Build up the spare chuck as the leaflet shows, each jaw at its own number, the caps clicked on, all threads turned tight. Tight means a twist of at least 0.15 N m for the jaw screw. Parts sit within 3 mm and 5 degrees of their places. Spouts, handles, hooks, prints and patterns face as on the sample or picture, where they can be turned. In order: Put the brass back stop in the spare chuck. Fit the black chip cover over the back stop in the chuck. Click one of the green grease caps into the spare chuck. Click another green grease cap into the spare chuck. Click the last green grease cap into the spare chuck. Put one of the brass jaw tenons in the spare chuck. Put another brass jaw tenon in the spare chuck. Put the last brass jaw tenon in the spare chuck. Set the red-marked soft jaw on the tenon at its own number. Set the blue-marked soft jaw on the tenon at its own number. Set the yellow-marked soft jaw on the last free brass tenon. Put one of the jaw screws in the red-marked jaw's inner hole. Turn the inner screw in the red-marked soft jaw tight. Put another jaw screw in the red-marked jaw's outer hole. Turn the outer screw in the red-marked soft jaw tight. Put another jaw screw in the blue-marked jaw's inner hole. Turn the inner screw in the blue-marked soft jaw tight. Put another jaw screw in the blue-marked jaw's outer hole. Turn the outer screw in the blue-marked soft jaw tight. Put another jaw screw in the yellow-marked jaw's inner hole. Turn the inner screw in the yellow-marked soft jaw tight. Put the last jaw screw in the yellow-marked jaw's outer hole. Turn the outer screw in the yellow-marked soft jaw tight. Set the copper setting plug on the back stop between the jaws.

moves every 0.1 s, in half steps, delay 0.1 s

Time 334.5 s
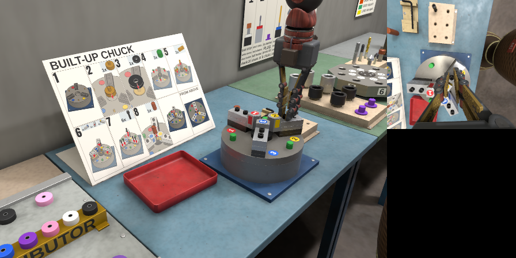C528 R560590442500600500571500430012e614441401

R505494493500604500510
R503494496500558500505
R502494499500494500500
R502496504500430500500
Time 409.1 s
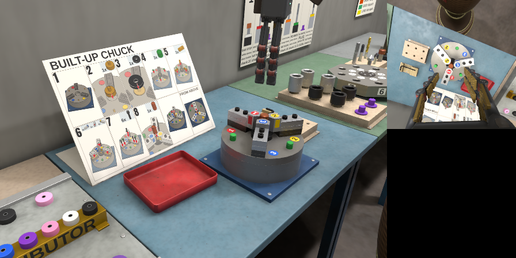C528 R545563437500600499461500408070e619434393

hold
hold
hold
hold
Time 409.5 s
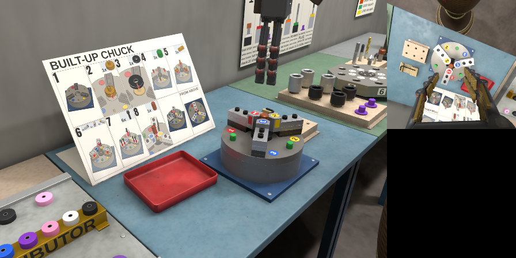C528 R545563437500600499461500408070e619434393

done
